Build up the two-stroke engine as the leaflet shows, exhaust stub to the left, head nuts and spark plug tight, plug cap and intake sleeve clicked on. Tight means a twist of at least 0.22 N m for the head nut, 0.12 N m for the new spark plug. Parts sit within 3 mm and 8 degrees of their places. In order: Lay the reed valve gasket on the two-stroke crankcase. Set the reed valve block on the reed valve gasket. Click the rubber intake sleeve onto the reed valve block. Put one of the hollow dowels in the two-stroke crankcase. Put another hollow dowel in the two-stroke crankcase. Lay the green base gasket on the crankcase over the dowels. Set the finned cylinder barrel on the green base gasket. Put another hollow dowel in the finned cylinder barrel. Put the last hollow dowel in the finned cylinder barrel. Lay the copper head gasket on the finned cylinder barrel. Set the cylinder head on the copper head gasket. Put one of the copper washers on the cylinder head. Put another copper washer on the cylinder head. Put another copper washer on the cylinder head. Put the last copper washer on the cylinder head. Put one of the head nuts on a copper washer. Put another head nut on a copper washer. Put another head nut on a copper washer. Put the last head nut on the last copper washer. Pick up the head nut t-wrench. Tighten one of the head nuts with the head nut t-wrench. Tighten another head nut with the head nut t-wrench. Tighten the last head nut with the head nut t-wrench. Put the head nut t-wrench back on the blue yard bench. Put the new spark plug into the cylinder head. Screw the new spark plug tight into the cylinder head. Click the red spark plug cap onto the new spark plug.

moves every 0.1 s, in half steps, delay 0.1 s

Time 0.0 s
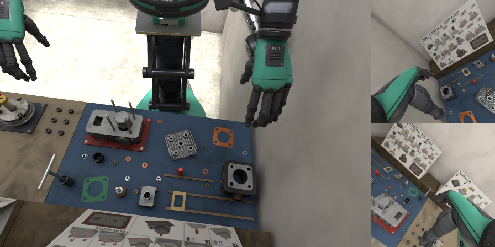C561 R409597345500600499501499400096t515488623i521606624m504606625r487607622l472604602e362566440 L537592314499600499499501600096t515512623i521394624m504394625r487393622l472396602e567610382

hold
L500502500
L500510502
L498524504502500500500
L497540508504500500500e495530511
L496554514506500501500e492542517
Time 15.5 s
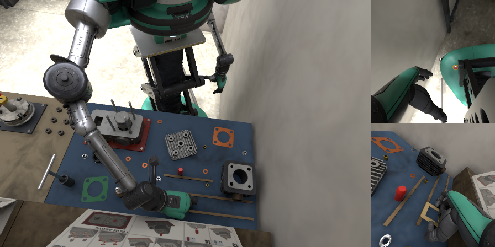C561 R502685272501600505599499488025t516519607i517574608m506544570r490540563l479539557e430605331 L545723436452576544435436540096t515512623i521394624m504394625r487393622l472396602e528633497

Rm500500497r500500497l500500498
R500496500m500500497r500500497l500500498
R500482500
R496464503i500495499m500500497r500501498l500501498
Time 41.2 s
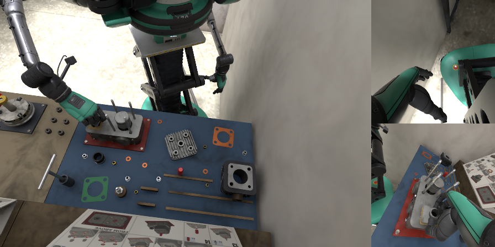C561 R425663340499600504591503459013t518527606i517566608m506545565r490542557l478541552e372588419 L545723436452576544435436540096t515512623i521394624m504394625r487393622l472396602e528632497

R500492500
R500486500
R500488500
R500494500
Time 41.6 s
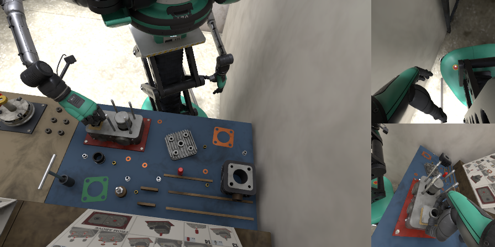C561 R425662340499600504591503459013t518527606i517566608m506545565r490542557l478541552e372588419 L545723436452576544434436540096t515512623i521394624m504394625r487393622l472396602e528632497

hold
hold
hold
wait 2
R500500498504498497500
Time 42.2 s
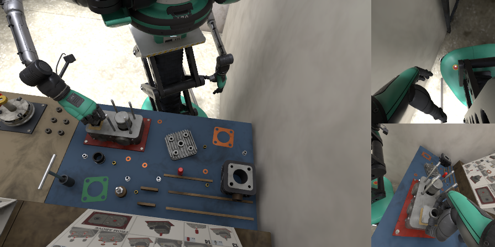C561 R425661341499600504591503459013t518527606i517566608m506545565r490542557l478541552e372588419 L545723436452576544434436540096t515512623i521394624m504394625r487393622l472396602e528632497

R500502498511496493500
R500502496513496492500
R500502496513498490500
R500502496513498490500
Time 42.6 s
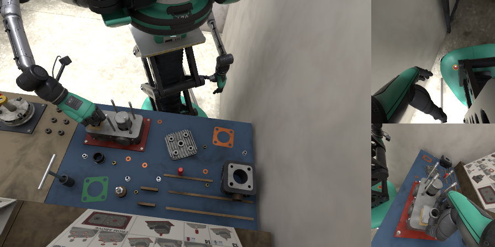C561 R425662340505599512592500461013t518527606i517566608m506545565r490542557l478541552e371589415 L545723436452576544434436540096t515512623i521394624m504394625r487393622l472396602e528632497

R500502498511498491500
R501502504507498495500
R501500510
R502500512
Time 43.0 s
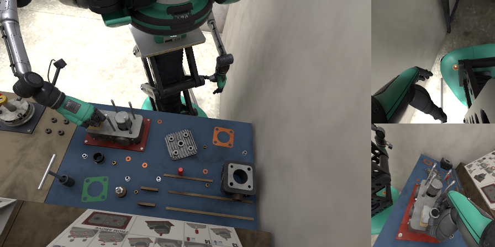C561 R425662341509598518593498462013t518528606i517566608m506545565r490542557l478541552e370590413 L545723436452576544434436540096t515512623i521394624m504394625r487393622l472396602e528632497

R503498510
hold
hold
hold
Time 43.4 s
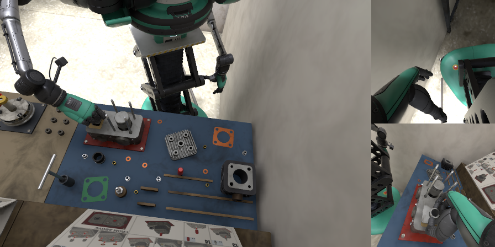C561 R426662342509598518593499462013t518528606i517566608m506545565r490542557l478541552e371589414 L545723436452576544434436540096t515512623i521394624m504394625r487393622l472396602e528632497

R500500500
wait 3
R500500498504500500500
R500500496508500499500
R499502496512500500500
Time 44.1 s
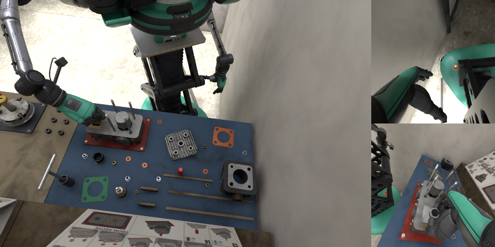C561 R426662342509598520593499462013t518528606i517566608m506545565r490542557l478541552e370589412 L545723436452576544434436540096t515512623i521394624m504394625r487393622l472396602e528632497

R499502494516500500500
R501502494516500498500
R501502494514500498500
R500504496510500499500
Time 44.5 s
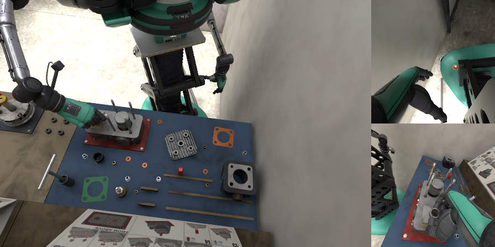C561 R426663341510595530593502462013t518528606i517566608m506545565r490542557l478541552e369589405 L545723436452576544435436540096t515512623i521394624m504394625r487393622l472396602e528632497

R500506498506500501500
R500508500
R500508500502500500500
R500506500
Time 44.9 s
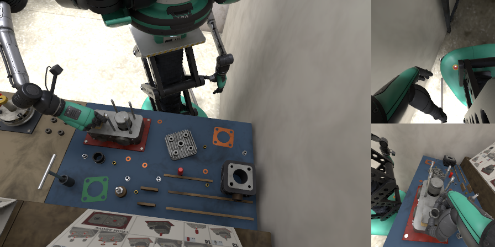C561 R426664341510593534593504463013t518528606i517566608m506545565r490542557l478541552e369589403 L545723436452576544435436540096t515512623i521394624m504394625r487393622l472396602e528632497

R500504500
hold
hold
R500498500
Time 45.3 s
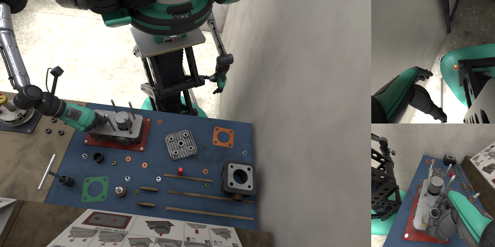C561 R426665341510593535593504463013t518528606i517566608m506545565r490542557l478541552e369589402 L545723436452576544434436540096t515512623i521394624m504394625r487393622l472396602e528632497

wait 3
R500500500
R502504500e500506502
R502510500e500506500
R500512500e500506496
R500512500e500506496
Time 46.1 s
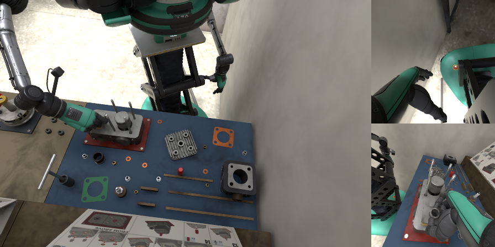C561 R426667341510593535593504463013t518527606i517566608m506545565r490542557l478541552e369590402 L545723436452576544435436540096t515512623i521394624m504394625r487393622l472396602e528633497

R502508500e501502494
R502508500
R500498500
R500498500
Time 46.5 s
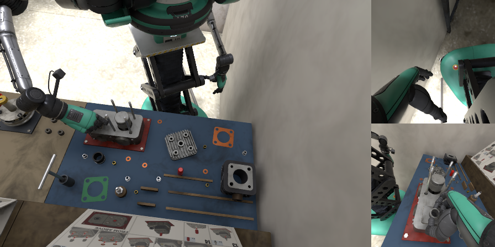C561 R426668341510593534593504463013t518527607i518565607m506545565r490542557l478541552e369590402 L545723436452576544434436540096t515512623i521394624m504394625r487393622l472396602e528632497

hold
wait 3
Ri501496499
Rt500502499i501498499
Rt500499500i500501500
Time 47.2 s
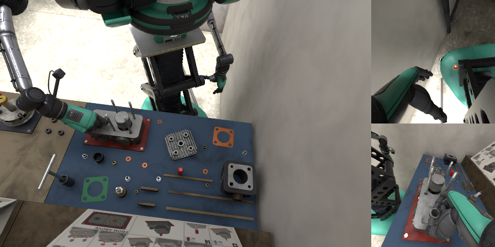C561 R426668341510593535593504463013t518527607i518566608m506545565r490542557l478541552e369590402 L545723436452576544434436540096t515512623i521394624m504394625r487393622l472396602e528632497

hold
R502500500t499498500i499502500
Rt500498500i500502500
Rt500496500i500504500
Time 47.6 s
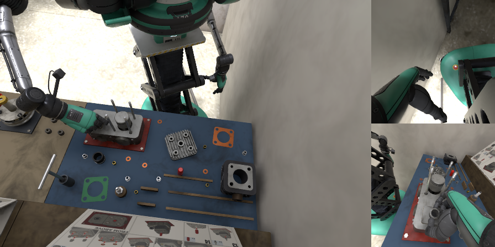C561 R426668341510593535593504463016t517525607i517568607m506545565r490542557l478541552e369590402 L545723436452576544434436540096t515512623i521394624m504394625r487393622l472396602e528632497

Rt499494501i499506500m500499504r500500502l500500502
Rt499496500m500500506
Ri499504500m500499507r500498506l501498504
Rt500501499m500500505r500499505l500499503
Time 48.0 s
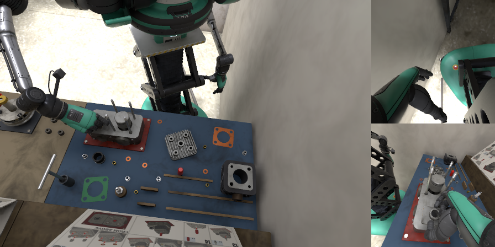C561 R426668341510593535593504463024t516520607i517573607m506544571r490541560l478541555e369590402 L545723436452576544435436540096t515512623i521394624m504394625r487393622l472396602e528632497

Rr500501503l500500503
Rm500500502r500500502l500500502
Ri500501501r500500502
Rr500499502
Ri500500501l501500501
R500492500
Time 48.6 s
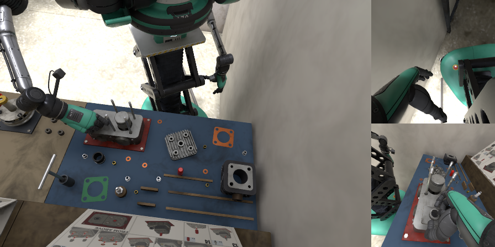C561 R426668341510593535593504463023t517521606i517574607m506544574r490541565l478540558e369590402 L545723436452576544435436540096t515512623i521394624m504394625r487393622l472396602e528632497

R500476500l500499501
R500452500l500499501
R500432502i500499500
R500418502
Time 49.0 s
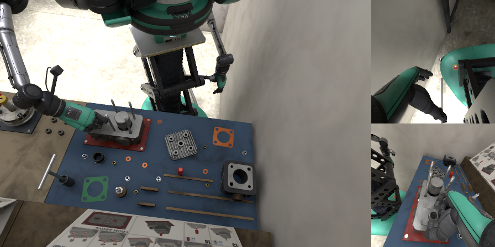C561 R426661341510593534593504463023t517521606i516574608m506544574r490540566l478539560e369589405 L545723436452576544434436540096t515512623i521394624m504394625r487393622l472396602e528632497

R500410500e501500522
R500416500e502502514
R500432500e501500508
R500460500e502506500
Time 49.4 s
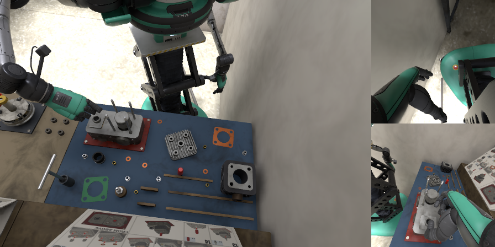C561 R426643341510594534593504462022t517521606i517573608m506544574r490540566l479539560e370589409 L545723436452576544435436540096t515512623i521394624m504394625r487393622l472396602e528632496

R500480498e500502498
hold
hold
hold
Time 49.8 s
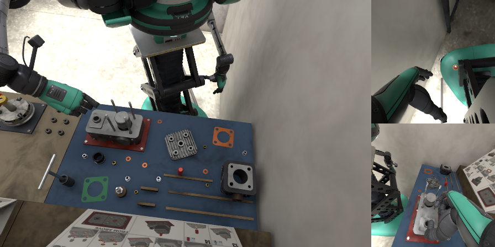C561 R426639341510593534593504463022t517521606i517573608m506544574r490540566l479539560e370589409 L545723436452576544434436540096t515512623i521394624m504394625r487393622l472396602e528632497

hold
hold
Rt500498505i499504506
Rt502489514i498515515
Rt500477517i498526515
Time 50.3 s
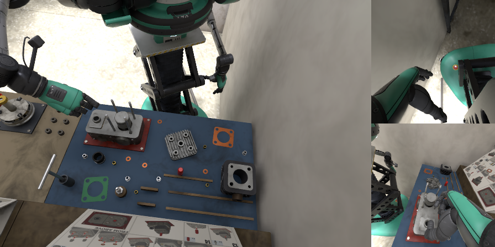C561 R426639341510593535593504463029t517518613i515579616m506544574r490540566l479539560e370589409 L545723436452576544435436540096t515512623i521394624m504394625r487393622l472396602e528632497

Rt499471511i500523509
hold
Rt498490499i501506499
Rt499496499
Ri500503499
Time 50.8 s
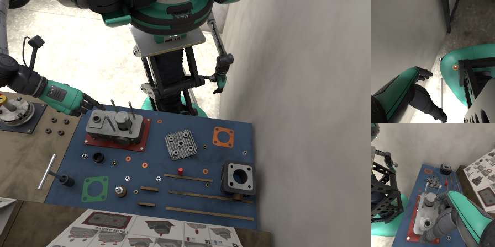C561 R426639341510593535593504463069t516489623i515604624m506544574r490540566l479539560e370589409 L545723436452576544435436540096t515512623i521394624m504394625r487393622l472396602e528632497

hold
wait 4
R500484498t500501500i500495501
R500470496t500506502i500488502
R502474486496500501500t500512501i500484501
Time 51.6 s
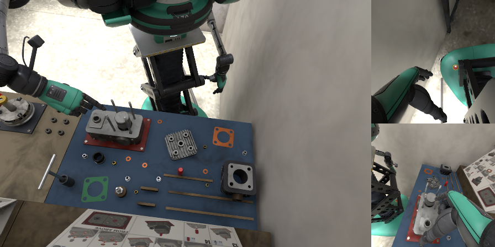C561 R426637341510593535593504462069t515488623i515602624m506544574r490540566l479539560e370589409 L545723436452576544434436540096t515512623i521394624m504394625r487393622l472396602e528632497

R503492472492500503500t500515501i500486500
R504516454485500504500i500488500
R505540440479500505500t500510499i500494500
R507560424475498507500t500511500i500494500
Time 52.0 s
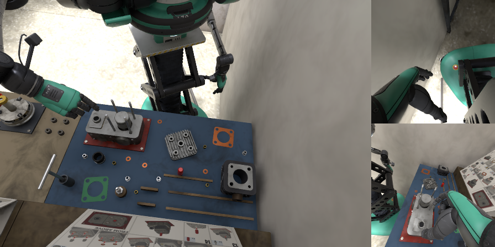C561 R426637333508596527593503462045t515504624i515584625m506544574r490540566l479539560e369588403 L545723436452576544435436540096t515512623i521394624m504394625r487393622l472396602e528632497

R509572412471498508500t500504500i500496500l500500499
R509580412469500508500t500506500i501491500m500500497r500500497l501500498e501506444
R506584422471500506500i500499500m501500500r500500501l501500500
R505584446479500505500i500497500m501500500r500500501
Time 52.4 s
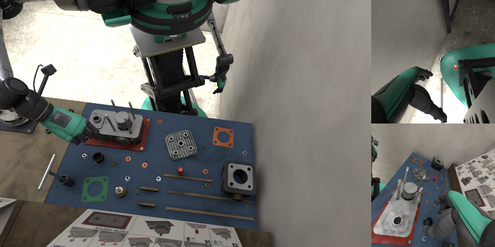C561 R428653315502600508593501463033t515512624i516577625m506544573r490540564l479539558e370589390 L545723436452576544435436540096t515512623i521394624m504394625r487393622l472396602e528632497

R502582472488500502500i499503500m500500502l500500501
R501566490
R498544498
R498522502i500501500
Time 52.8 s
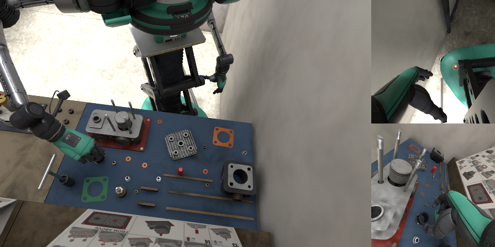C561 R428668309501600501593500463031t515515624i515579625m506544574r490540566l479539560e371588384 L545723436452576544434436540096t515512623i521394624m504394625r487393622l472396602e528632497

hold
hold
hold
hold
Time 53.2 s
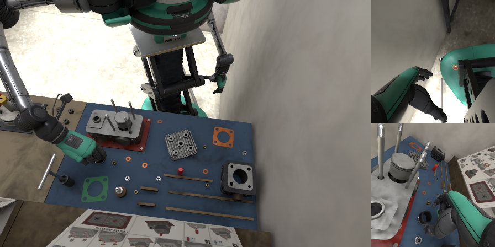C561 R428670309501600500593499463032t515515624i515579625m506544575r490540566l479539560e371588384 L545723436452576544435436540096t515512623i521394624m504394625r487393622l472396602e528632497

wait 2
R502512500500500502500
R502524500
R500530500
R500532500
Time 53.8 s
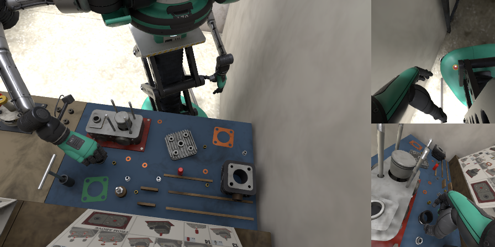C561 R428674309500600500593500463032t515515624i515579625m506544575r490540566l479539560e372588382 L545723436452576544435436540096t515512623i521394624m504394625r487393622l472396602e528632497

R500528500
R500520500
R500510500
hold
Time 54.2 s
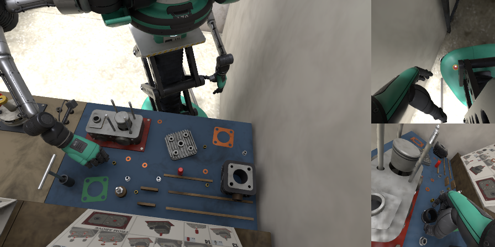C561 R428679309500600500593500463032t515515624i515579625m506544575r490540566l479539560e372588379 L545723436452576544434436540096t515512623i521394624m504394625r487393622l472396602e528632497

hold
Rt499503500i500497500
Rt499505500i500495500
R500500500t500505500i500495500
Rt500504500i500495500
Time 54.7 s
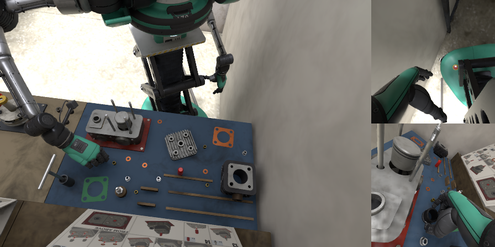C561 R428679309500600500593500463026t515519624i515575625m506544575r490540566l479539560e372588379 L545723436452576544435436540096t515512623i521394624m504394625r487393622l472396602e528632497

Rt500504500i500495500
Ri500495500
Rt500499500i500495500
Rt501507499i501492499m500500499
Rt502524494i503477493m500500497r500500498l500501498
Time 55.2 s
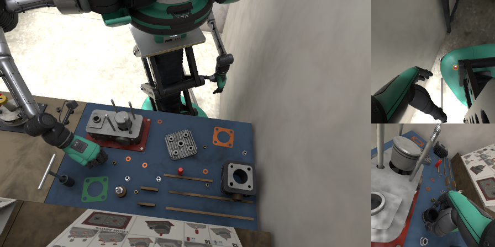C561 R428679309500600500593500463021t515521624i515570626m506544574r490540566l479539559e372588379 L545723436452576544435436540096t515512623i521394624m504394625r487393622l472396602e528632497

Rt504539486i506465485r500500497l501500497
Rt505542482i507461481m500500497l501500497
Rt505543482i508460481m500500497r500500497l501500497
Rm500500497r500500497
Rt504542482m500500497r500500497l500500498
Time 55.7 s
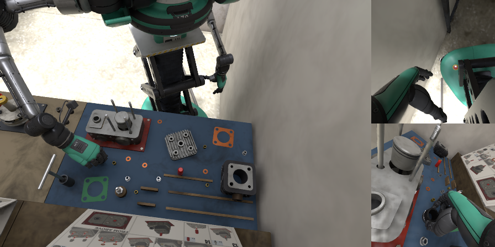C561 R428679309500600500593500463018t515523624i514569625m506544570r490540562l479539556e372588379 L545723436452576544435436540096t515512623i521394624m504394625r487393622l472396602e528632497

Ri508459480m500500497r500500497l500500498
R500496500
R500480502m500500497r500501497l500501498
R499462506
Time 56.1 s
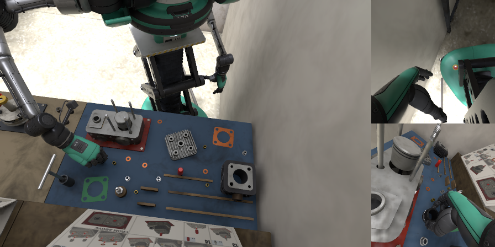C561 R428678309500600500593500463018t515523624i515569625m507544566r490540559l479539553e372588380 L545723436452576544434436540096t515512623i521394624m504394625r487393622l472396602e528632497

R499442522500494500500
R497428544500490500500m500501498r499501499l500501499
R496416568500484500500
R494412584500480500500e494504596
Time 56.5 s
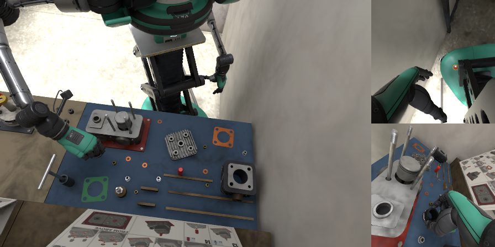C561 R428665315500600500595500467018t515524624i515569625m507544564r490541557l478541552e369587393 L545723436452576544435436540096t515512623i521394624m504394625r487393622l472396602e528632497

R493414588500478500500r500501499l500501499
R494422582502480500500
R495444570504482500500
R497468554502486500500
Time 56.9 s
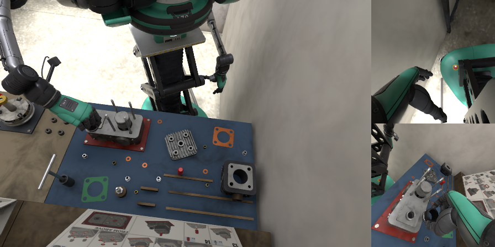C561 R426648333499600499598500481018t515524624i515569625m507545563r490542556l478542551e370587412 L545723436452576544435436540096t515512623i521394624m504394625r487393622l472396602e528632497

R498502536502490498500
R499530522502494498500
R501540510
R500534502
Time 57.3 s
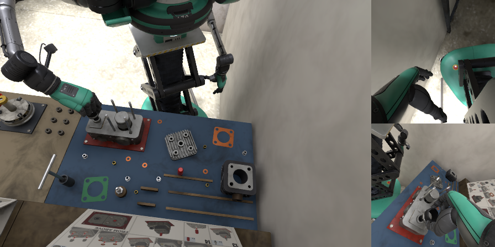C561 R426650340500600500599500488018t515524624i515569625m507545563r490542556l478542551e371587415 L545723436452576544435436540096t515512623i521394624m504394625r487393622l472396602e528632497

R500520500
Re500506500
hold
hold
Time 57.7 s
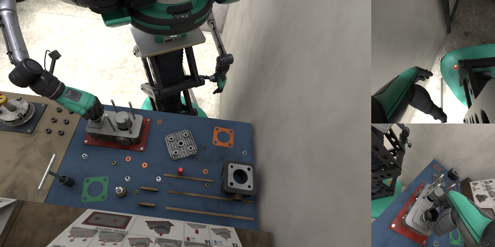C561 R426654340500600500599500488018t515524624i515569625m507545563r490542556l478542551e371588415 L545723436452576544435436540096t515512623i521394624m504394625r487393622l472396602e528632497

hold
hold
hold
R500502500
R498506500
